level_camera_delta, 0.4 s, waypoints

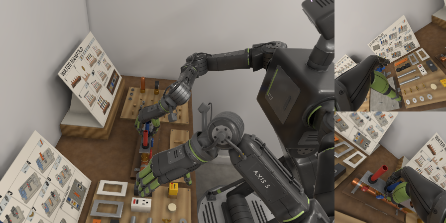R -27 692 695, -2 100 0, -100 -2 5, 21, tips 15 28 124, 24 62 126, 7 65 126, -10 43 56, -22 42 51. L 36 522 355, 0 100 0, 100 0 8, 96, tips 15 12 123, 21 -106 124, 4 -106 125, -13 -107 122, -28 -104 102. Base. Camera 1635, 5 64 77, 100 -8 0

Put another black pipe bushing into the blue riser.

R500500500500500500516t500493500i500510500m500508500r500498503l501498503 L500500500 B500500500
